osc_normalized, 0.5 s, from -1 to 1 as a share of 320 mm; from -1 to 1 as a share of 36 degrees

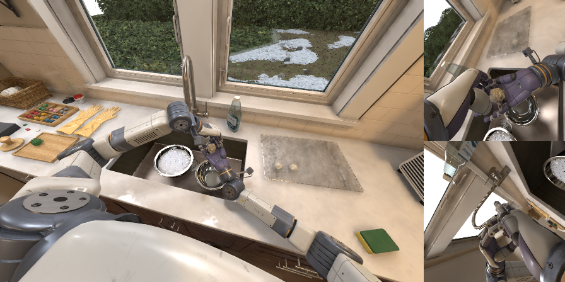R 499 169 1128, 30 36 88, 56 68 -47, 29, tips 56 104 74, 27 143 97, 4 153 102, -18 142 101, -40 123 85. L 481 177 1078, 0 0 -100, -77 64 0, 32, tips 15 -23 125, 21 -71 125, 4 -68 125, -12 -67 122, -28 -69 109. Base. Head 22 48. Camera 123 30 1548, 62 25 -74, 38 -93 0

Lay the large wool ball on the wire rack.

[0.000, 0.000, 0.000, 0.000, 0.000, 0.000, 0.39, 0.000, 0.000, 0.000, 0.000, 0.000, 0.000, 0.000, 0.000, 0.000, 0.001, -0.004, 0.007, 0.000, 0.000, 0.000, 0.001, -0.006, 0.065, 0.000, 0.000, 0.000, 0.75, 0.003, -0.034, -0.006, 0.000, 0.021, -0.004, 0.000, 0.011, -0.003, 0.000, 0.011, 0.000, 0.003, 0.017, 0.000, 0.000, 0.000, 0.000, 0.000, 0.000]
